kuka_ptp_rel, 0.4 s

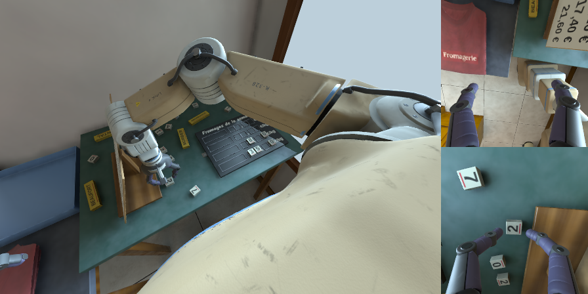R joints 93 -8 -116 72 -65 10 92, 388 -40 900, 0 0 -100, 17 98 0, 40, tips 0 -29 146, 0 28 146. L joints -34 136 57 133 -71 33 -97, 286 294 1126, 0 0 -100, 0 -100 0, 126, tips 0 75 146, 0 -74 147. Torso joints 572. Base. Head -40 54. Camera 74 -45 1432, 45 -38 -81, -64 -77 0

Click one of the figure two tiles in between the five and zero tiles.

R: PTP_REL {A1 -2.39, A2 -0.48, A3 -1.27, A4 -1.88, A5 1.32, A6 -1.18, A7 -1.00}
R: GRIP(31.7)
R: SET_thumb({thumb_x 0.0, thumb_y 4.4, thumb_z 0.6})
R: SET_index({index_x 0.0, index_y -3.8, index_z -0.8})
